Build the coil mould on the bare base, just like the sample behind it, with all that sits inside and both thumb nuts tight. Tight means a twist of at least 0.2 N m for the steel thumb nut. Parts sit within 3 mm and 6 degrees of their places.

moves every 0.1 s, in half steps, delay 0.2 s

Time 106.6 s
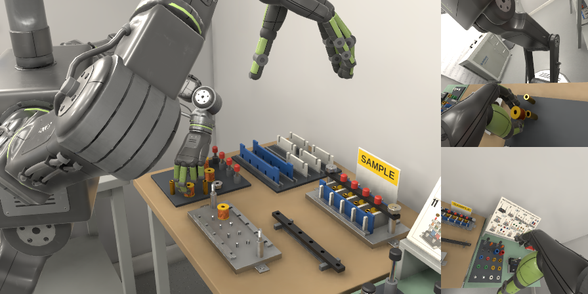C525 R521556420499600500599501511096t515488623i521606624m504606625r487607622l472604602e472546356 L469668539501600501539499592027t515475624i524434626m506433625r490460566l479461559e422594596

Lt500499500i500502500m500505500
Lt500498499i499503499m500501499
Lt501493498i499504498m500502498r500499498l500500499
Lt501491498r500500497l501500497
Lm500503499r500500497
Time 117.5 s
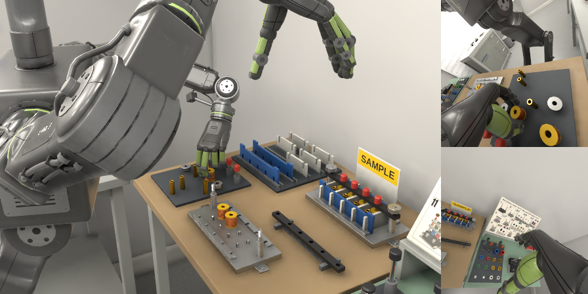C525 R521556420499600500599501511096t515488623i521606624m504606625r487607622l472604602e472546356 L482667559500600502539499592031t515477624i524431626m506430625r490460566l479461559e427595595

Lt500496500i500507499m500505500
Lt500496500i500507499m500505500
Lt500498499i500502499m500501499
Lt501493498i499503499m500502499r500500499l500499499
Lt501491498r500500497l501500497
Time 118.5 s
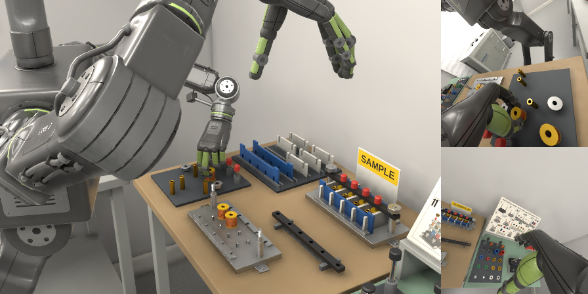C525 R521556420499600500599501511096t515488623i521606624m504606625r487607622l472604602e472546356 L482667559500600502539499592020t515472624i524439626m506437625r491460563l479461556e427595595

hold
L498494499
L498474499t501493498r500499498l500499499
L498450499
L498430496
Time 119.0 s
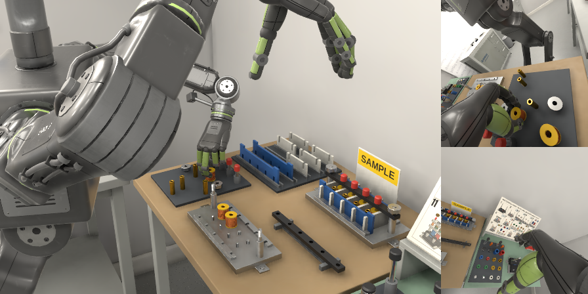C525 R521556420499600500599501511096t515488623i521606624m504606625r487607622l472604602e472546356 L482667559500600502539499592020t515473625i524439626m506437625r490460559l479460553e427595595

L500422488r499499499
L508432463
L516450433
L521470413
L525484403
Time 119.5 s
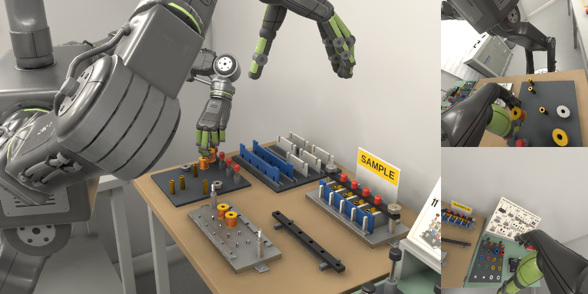C525 R521556420499600500599501511096t515488623i521606624m504606625r487607622l472604602e472546356 L483650555500600502538499592020t515473624i524439626m506437625r490458557l478459552e426591596

L526492401e563514479
L527494400e569514474
L524494400498500499500e569516469
L524496400e571518463
L524496400e572516457
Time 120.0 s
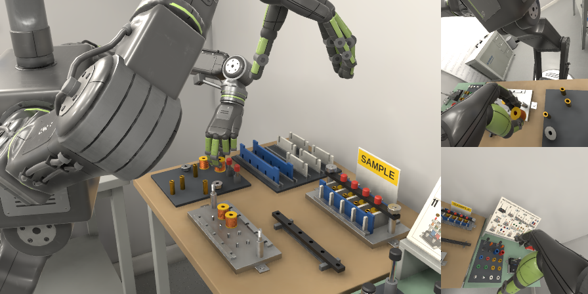C525 R521556420499600500599501511096t515488623i521606624m504606625r487607622l472604602e472546356 L491646530500600502538498592020t515472624i524439626m506437625r490458557l478459552e442595591

L525498403e570514453
L523504407e565516450
L520510414e558516449
L516526433e542522457
L511542453e527524467
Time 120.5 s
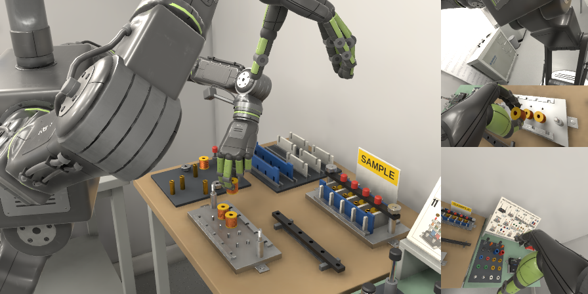C525 R521556420499600500599501511096t515488623i521606624m504606625r487607622l472604602e472546356 L497646505500600501539499592020t515472624i524439626m506437625r490458557l478459552e461599579

L504550477e512524479
L500548496
L496538502
L496524502
L499512502
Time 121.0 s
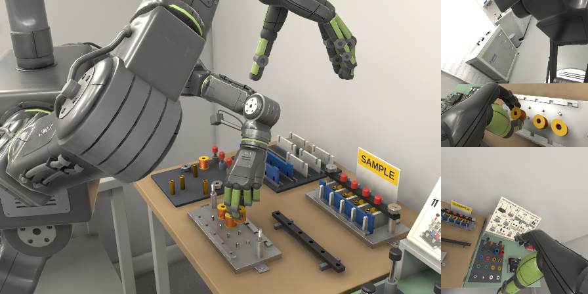C525 R521556420499600500599501511096t515488623i521606624m504606625r487607622l472604602e472546356 L501658491500600501539499592020t515472624i524439626m506437625r490458557l478459552e468605571

hold
hold
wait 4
L496498502
hold
hold
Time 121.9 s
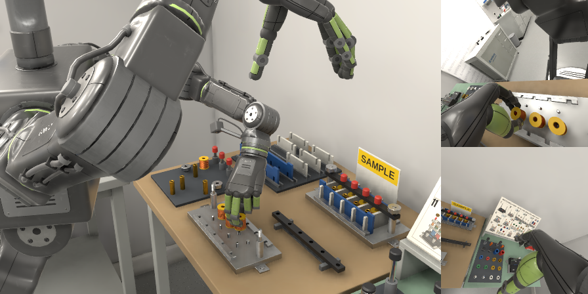C525 R521556420499600500599501511096t515488623i521606624m504606625r487607622l472604602e472546356 L501661492501600501539499592020t515472624i524439626m506437625r490458557l478459552e467607571

hold
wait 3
L497500501498500503500
L498504499497498505500
L500508500
L499508502
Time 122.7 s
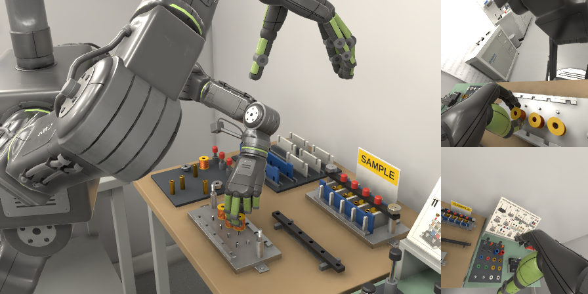C525 R521556420499600500599501511096t515488623i521606624m504606625r487607622l472604602e472546356 L501662492499600501539500592020t515472624i524439626m506437625r490458557l478459552e467607571

L497508501
L497508501
L497508501
L497508501
L498504499
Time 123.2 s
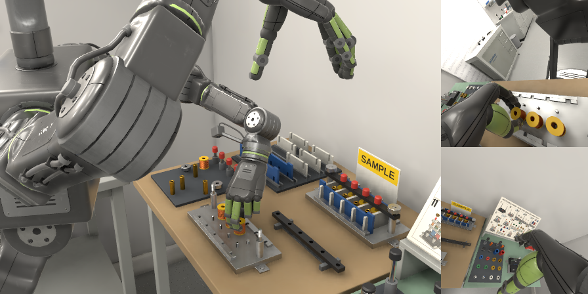C525 R521556420499600500599501511096t515488623i521606624m504606625r487607622l472604602e472546356 L501665492498600500538501593020t515472624i524439626m506437625r490458557l478459552e467609570

hold
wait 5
L499498502t501496499i500502499m500502499
L499498502500502500500t500499500i500501500m500501500
L497498501500500500500t500502500i500498500m500498500
Lt500504500i500496500m500495500
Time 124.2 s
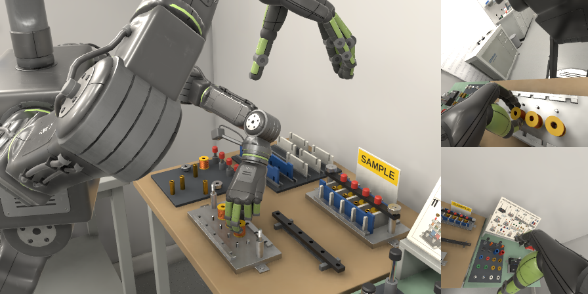C525 R521556420499600500599501511096t515488623i521606624m504606625r487607622l472604602e472546356 L501666492498600500538501593020t515473624i524439626m506437625r490458557l478459552e467609570

Lt500508500i500487500m500491500r500500502l500500502
L497494501i500489500l500500503
L497476501t500502500i500494499m500496500r500501506l500501503
L498454503t500501500i500497499m500497500r500500504l500500503
L495436513r500499503l500500502
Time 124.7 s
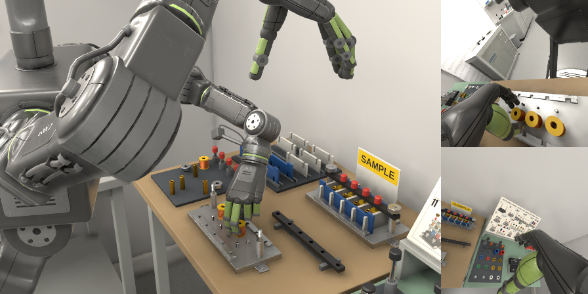C525 R521556420499600500599501511096t515488623i521606624m504606625r487607622l472604602e472546356 L501666492498600500538501593037t515480624i524428626m506428626r490458559l478459554e467609570

L490430529500496500500r500500502l500500502e488460528
L482448557502490501500
L475468581500486500500
L472484595500484500500r500501501l501500501
L471492599500484500500
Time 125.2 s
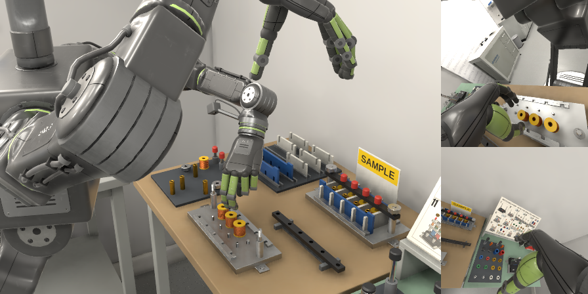C525 R521556420499600500599501511096t515488623i521606624m504606625r487607622l472604602e472546356 L499651498498600500534500594040t515481624i524425625m507425626r490459564l478460558e463601577

L471496599500484500500r500500501l501501501
L471498597500482500500r500500501
L472496598503482499500
L471496599503484499500l500501501
L472498598500484500500
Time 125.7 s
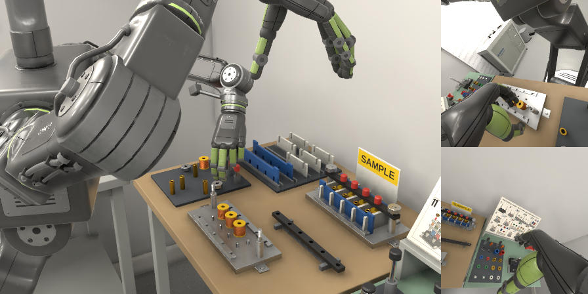C525 R521556420499600500599501511096t515488623i521606624m504606625r487607622l472604602e472546356 L492649523499600499521501598041t515481624i524425625m507425626r490459565l479460559e439596592

L471498599500482500500
L472498598503482499500
L473498596503484499500
L474502591502484501500
L476508588500484500500
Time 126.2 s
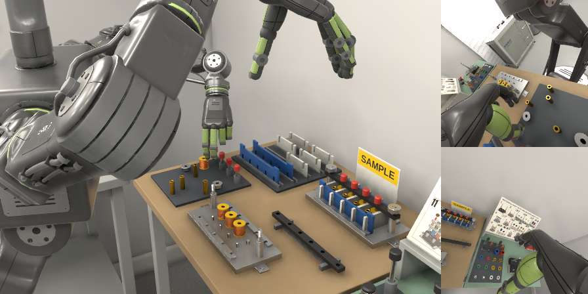C525 R521556420499600500599501511096t515488623i521606624m504606625r487607622l472604602e472546356 L485648551499600500504500600041t515481624i524425625m507425626r490460566l478461560e418588597

L478520576501486498500
L481532559503490499500
L490540533
L497542510500498500500
L498536499
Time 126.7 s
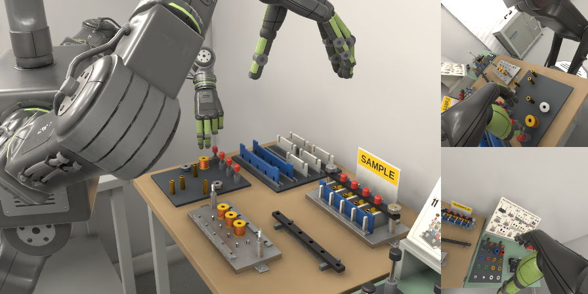C525 R521556420499600500599501511096t515488623i521606624m504606625r487607622l472604602e472546356 L478652574500600501489499599041t515481624i524425625m507425626r490460566l478461560e408584598

L497524498
hold
L498500496
L499498497
hold
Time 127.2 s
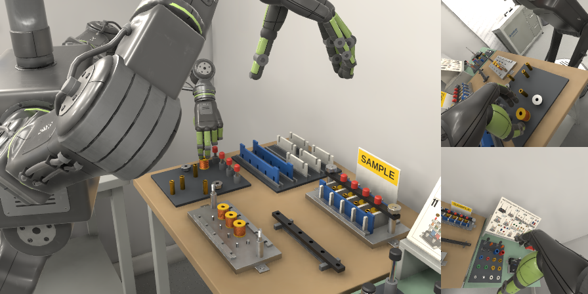C525 R521556420499600500599501511096t515488623i521606624m504606625r487607622l472604602e472546356 L477662577500600500488500599041t515481624i524425625m507425626r490460566l478461560e409585598

hold
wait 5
L498496496
L499496495
hold
hold
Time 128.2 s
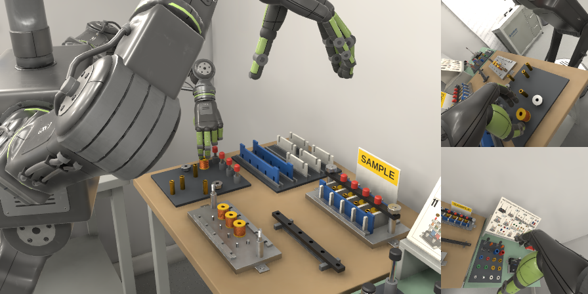C525 R521556420499600500599501511096t515488623i521606624m504606625r487607622l472604602e472546356 L477662577500600500488499599041t515481624i524425625m507425626r490460566l478461560e410585598

L498498499
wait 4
L497506498502500501500
L496516500
L497520498
L498520499
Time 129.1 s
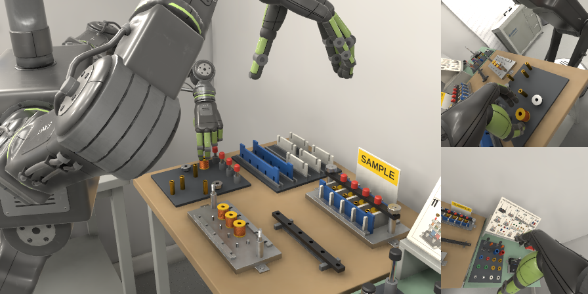C525 R521556420499600500599501511096t515488623i521606624m504606625r487607622l472604602e472546356 L477662577499600501488499599041t515481624i524425625m507425626r490460566l478461560e410586598

L498514499501500498500
L498508499
hold
hold
L499498497t500495500i500504500m500506500
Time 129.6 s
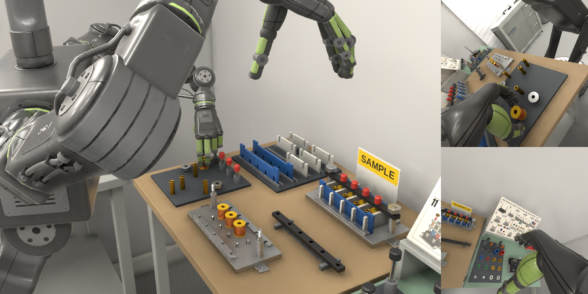C525 R521556420499600500599501511096t515488623i521606624m504606625r487607622l472604602e472546356 L477668577500600501488499599041t515481624i524425625m507425626r490460566l478461560e411587598

hold
Lt500495500i500504500m500506500
Lt500496500i500504500m500506500
Lt500496500i500504500m500506500
Lt500496500i500504500m500506500
Lt500496500i500504500m500506499
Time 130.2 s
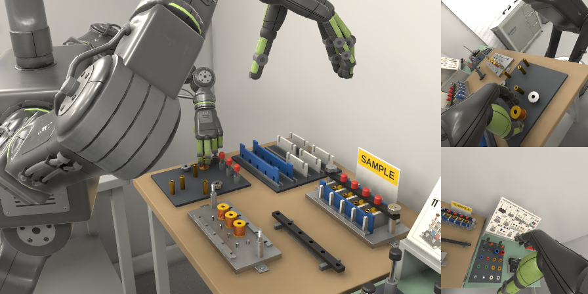C525 R521556420499600500599501511096t515488623i521606624m504606625r487607622l472604602e472546356 L477668577500600502488498599029t515475624i524430625m506433626r490460566l478461560e411587598

Lt500501500i500504500m500501499
Li500504500
Li500504500
Lt500499500i500505500
Lt500495499i499500500m500501500
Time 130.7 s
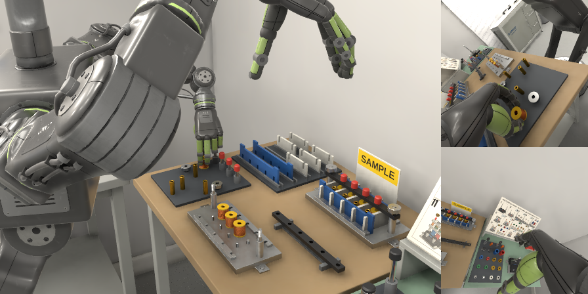C525 R521556420499600500599501511096t515488623i521606624m504606625r487607622l472604602e472546356 L477668577500600501488498599023t515474625i524436625m507437625r490460566l478461560e411587598

Lt501491498i499501499m500503499r500500498l501499498
Lt501493498m500502499r500500497
Lt500494499i500503499m500503499l501500497
Lr500500497l500500497
Lr500500497
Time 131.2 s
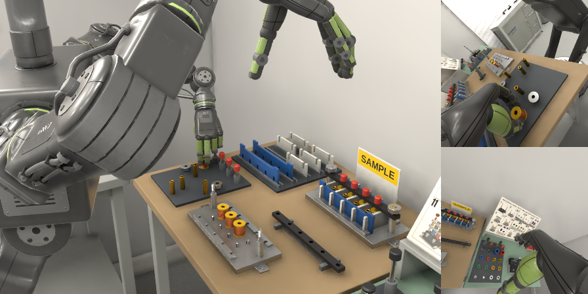C525 R521556420499600500599501511096t515488623i521606624m504606625r487607622l472604602e472546356 L477668577500600501488498599020t515472624i524437625m507437625r490460564l479461558e411587598

Ll500499498
hold
Lr500499499
hold
L497494498
L497474498
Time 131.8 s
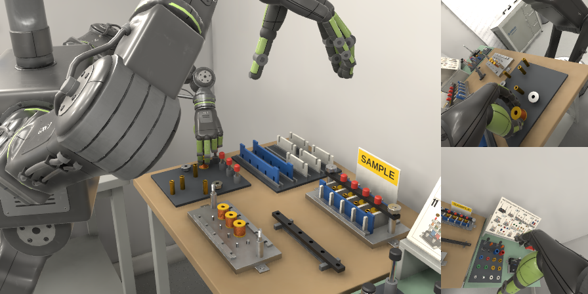C525 R521556420499600500599501511096t515488623i521606624m504606625r487607622l472604602e472546356 L477668577500600501488499599020t515473624i524437625m507437625r490459560l479460555e411587598

L499448497
L503430488500496500500
L504424474500492500500
L513440447500482500500
L524460421500472500500t501493499i499503499m499504499r500499499l500500499
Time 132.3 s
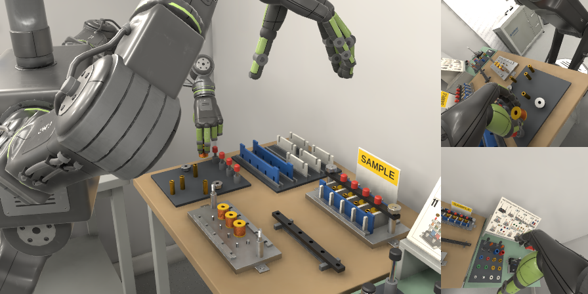C525 R521556420499600500599501511096t515488623i521606624m504606625r487607622l472604602e472546356 L478656576500600502485498599020t515473624i524437625m507437625r490459560l479460555e408584598

L526478406500466500500i499504499
L529488401498464499500t501492498r500499498l500499498
L529492401498462499500
L527494400500462500500t500493498
L527496400500464500500r500500499e546522501
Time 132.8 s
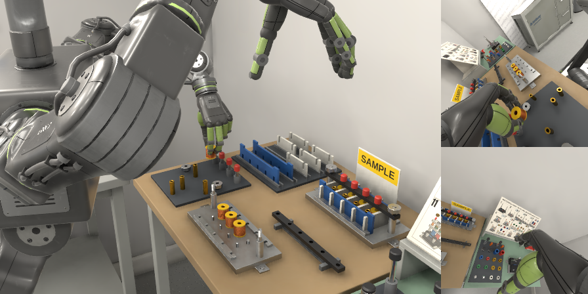C525 R521556420499600500599501511096t515488623i521606624m504606625r487607622l472604602e472546356 L484649556500600502461498592019t515472625i524438625m506438625r490458559l478459553e407583597

L527496400498462499500e560524496
L529494401498462499500
L527496400500462500500
L528494402501462498500
L530494402501462498500
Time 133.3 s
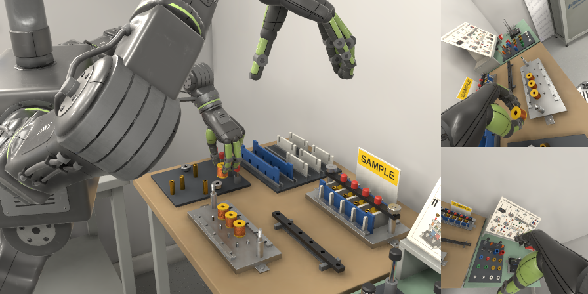C525 R521556420499600500599501511096t515488623i521606624m504606625r487607622l472604602e472546356 L493648526499600501430499571019t515472624i524437625m506438625r490458558l478459552e422590597

L530496402499462497500
L529496401499462497500
L527500404501462498500e616546413
L525506410501464498500
L521522426501472498500
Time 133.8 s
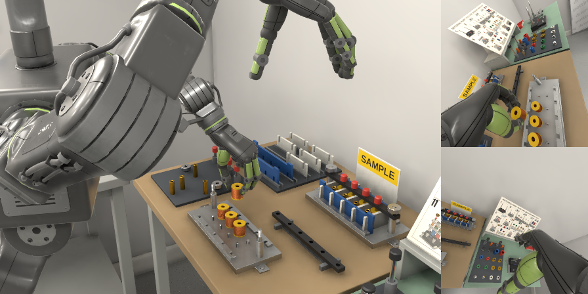C525 R521556420499600500599501511096t515488623i521606624m504606625r487607622l472604602e472546356 L502647498500600501409500542019t515472624i524437625m506438625r490458558l478459552e452605584

L515538444500478500500
L507548469500488500500t499493498
L501548491
L498538503
L498526503
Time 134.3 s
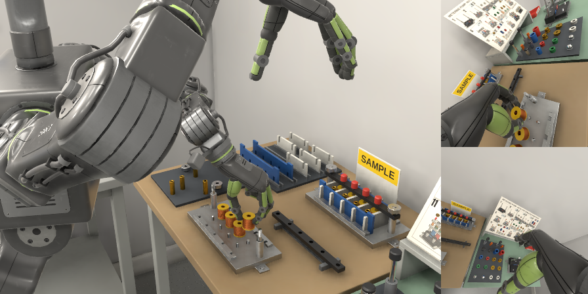C525 R521556420499600500599501511096t515488623i521606624m504606625r487607622l472604602e472546356 L506655483500600502403500523019t515472624i524438625m506438625r490458558l478459552e469616564

L497512501
L497502501
hold
Lt500493499m501505498
hold
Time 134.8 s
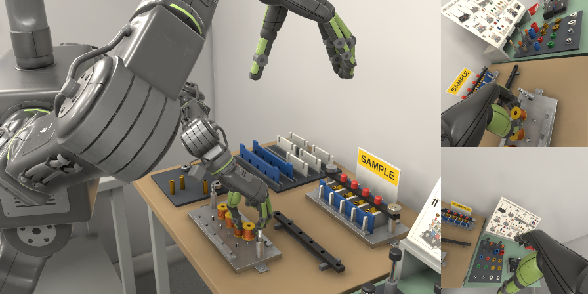C525 R521556420499600500599501511096t515488623i521606624m504606625r487607622l472604602e472546356 L506662483501600502403500523019t514472624i524438625m506438625r490458558l478459552e467619564

hold
L498498503
hold
hold
L499498502
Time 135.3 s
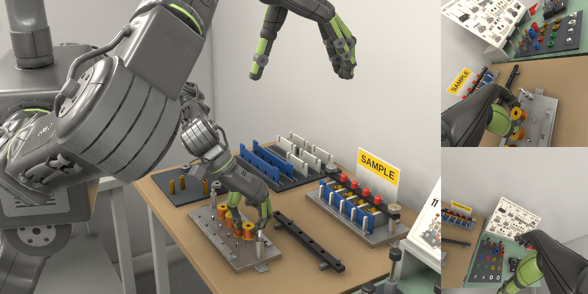C525 R521556420499600500599501511096t515488623i521606624m504606625r487607622l472604602e472546356 L506662483501600502403500523020t514473625i524438625m507438625r490458558l478459552e467619564

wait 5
L495498497
L494500494499500497500
L496504495
L497506498
L497508501t501492498
L497510501e500498500
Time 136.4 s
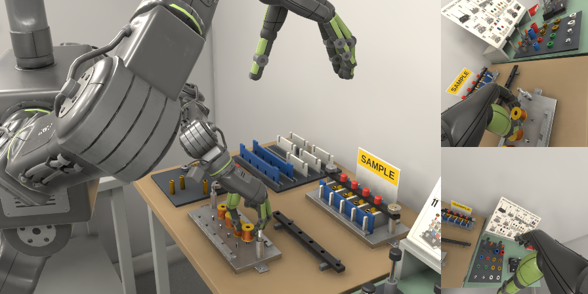C525 R521556420499600500599501511096t515488623i521606624m504606625r487607622l472604602e472546356 L506662482502600502403501523020t514473625i524438625m507438625r490458558l478459552e466620563

L499508502
L499506502
hold
L497500501
hold
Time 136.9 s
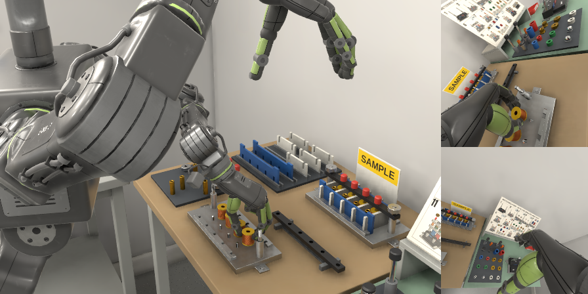C525 R521556420499600500599501511096t515488623i521606624m504606625r487607622l472604602e472546356 L506665482502600502403501523019t515472624i524438625m507438625r490458558l478459552e466620563

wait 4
Lt501496500i500501500m500502499
Lt500501500i500501500m500501500
Lt500502500i500498500m500498500
L497498501500498500500t500504500i500496500m500496500
Lt500507500i500490500m500490500r500500502l500500502
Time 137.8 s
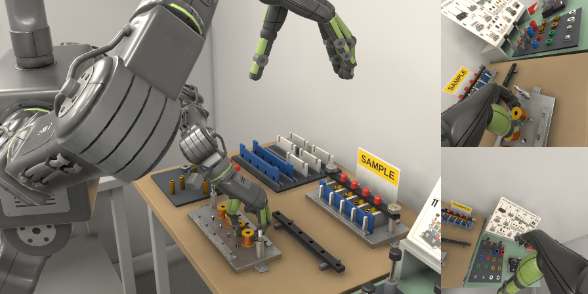C525 R521556420499600500599501511096t515488623i521606624m504606625r487607622l472604602e472546356 L506665482502600502403501523021t515473625i524437625m507438625r490458558l478459552e466620563

L497494501500500500500t500505500r500500503l500500503
L497476501t500502500r500501504l501502505
L498456503500502500500t500496500i499502500m499501500r500502507l501502506
L494442515500506500500t500491499i499504500m499504499r500501504l501501503
L484438530500510500500t500494500i500505500m500505500r500500503l500500502
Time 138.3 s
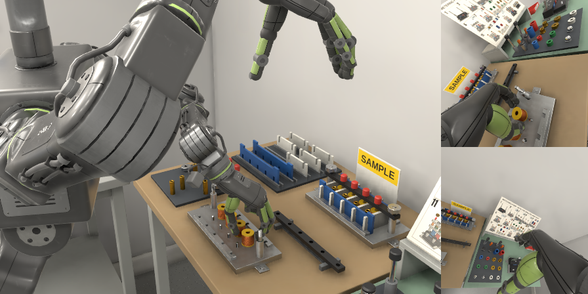C525 R521556420499600500599501511096t515488623i521606624m504606625r487607622l472604602e472546356 L506663482502600502403501522037t515480625i524428625m507428626r490458561l478459556e467620563

L475448555500518500500t500496499i500501499m500502499
L465466575500526500500t501493498i500503499m500503499r500500498l500500498e435450587
L460480588500528500500t500501500i500501500m500501500r500500501l500501500e409446595
L459488589499530502500l500500501e391446589
L459492589499532502500e382438577
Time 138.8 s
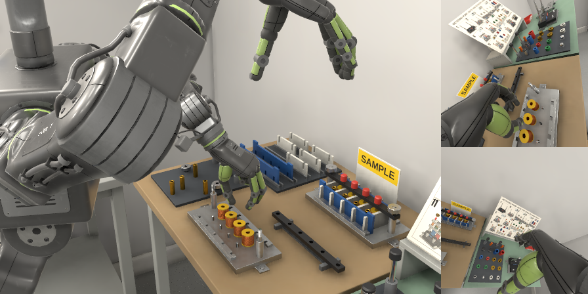C525 R521556420499600500599501511096t515488623i521606624m504606625r487607622l472604602e472546356 L501650493502600502407501536023t515471624i524432625m506432624r490459565l479461559e459609577

L457496588499532502500
L457496588499530502500
L460496588499530502500
L463498585500530500500
L464504581500528500500
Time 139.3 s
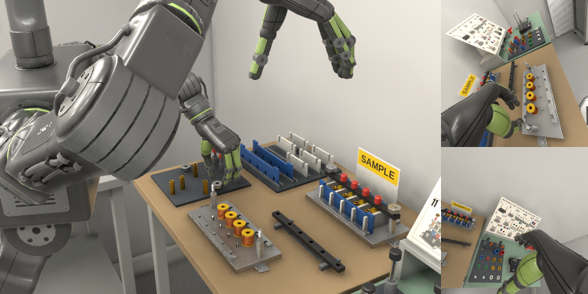C525 R521556420499600500599501511096t515488623i521606624m504606625r487607622l472604602e472546356 L490648518501600501421500561025t515473624i524433625m506433625r490459566l478461560e427593596

L468514569499524502500
L474524556502520501500
L483536532502514501500
L491540511
L497532501
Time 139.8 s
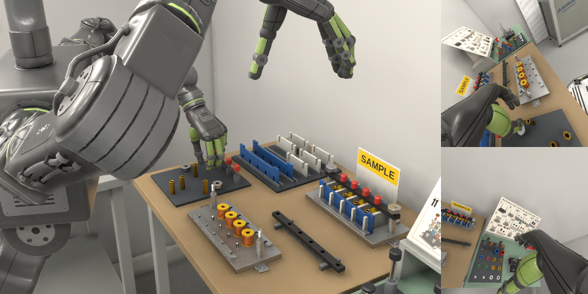C525 R521556420499600500599501511096t515488623i521606624m504606625r487607622l472604602e472546356 L481652539501600501437500578025t515473624i524433625m506433625r490459566l478461560e406583597

L498520499
L498508499
hold
hold
hold
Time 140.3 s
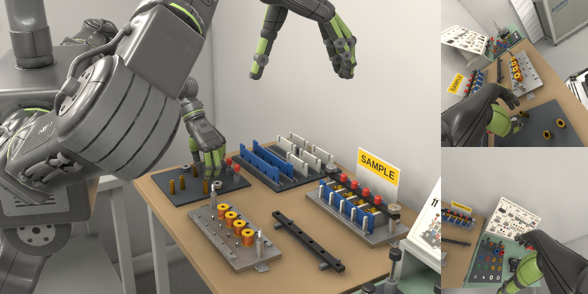C525 R521556420499600500599501511096t515488623i521606624m504606625r487607622l472604602e472546356 L480659541500600501440499580025t515473624i524433625m506433625r490459566l478461560e407584597

hold
hold
L499498497
L500498496
hold
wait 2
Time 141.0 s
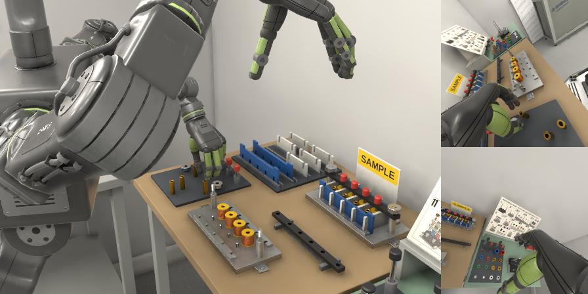C525 R521556420499600500599501511096t515488623i521606624m504606625r487607622l472604602e472546356 L480659540500600501440499580025t515473624i524433625m506433625r490459566l478461560e407584597

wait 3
L497506498
L495514497498500499500
L497518498
L498520499
L498516499
L497508501
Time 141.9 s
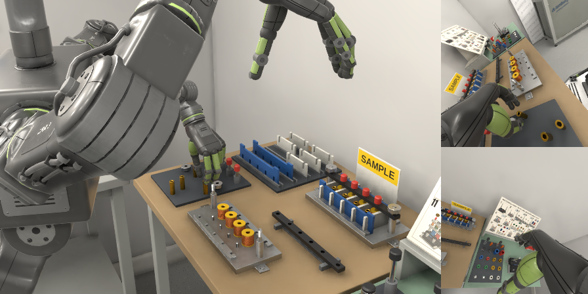C525 R521556420499600500599501511096t515488623i521606624m504606625r487607622l472604602e472546356 L480662540500600500440500580025t515473624i524433625m506433625r490459566l478461560e408585597

L497502501
L498500499
hold
Lt500495500i500504500m500505500
hold
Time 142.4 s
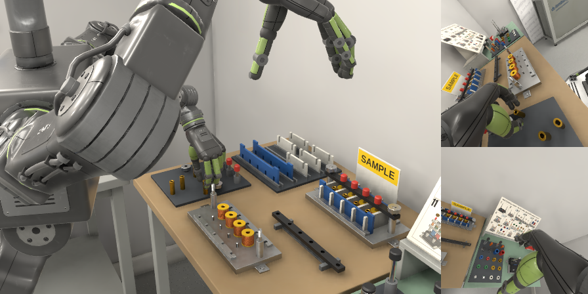C525 R521556420499600500599501511096t515488623i521606624m504606625r487607622l472604602e472546356 L480665540501600500440500580025t515473624i524433625m506433625r490459566l478461560e409586598

Lt500495500i500504500m500505500
Lt500496500i500504500m500505500
Lt500496500i500504500m500505500
Lt500496500i500505500m500505500
Lt500496500i500505500m500505500
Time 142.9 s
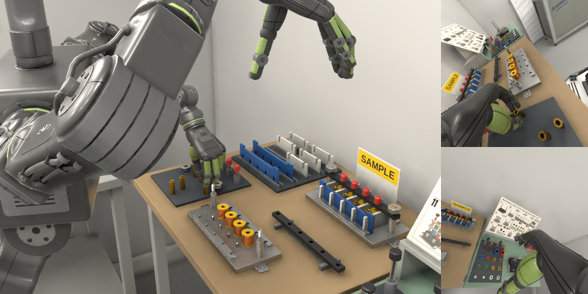C525 R521556420499600500599501511096t515488623i521606624m504606625r487607622l472604602e472546356 L480665540501600500440500580012t515467624i524439625m506440625r490459566l478461560e409586598

Lt500496500i500505500m500505500
L498500499t500501500m500500499
Lt500495498i499501499m500502498r500500499l500500499
Lt500494498r500500497l501500497
Lt500493498m500503499
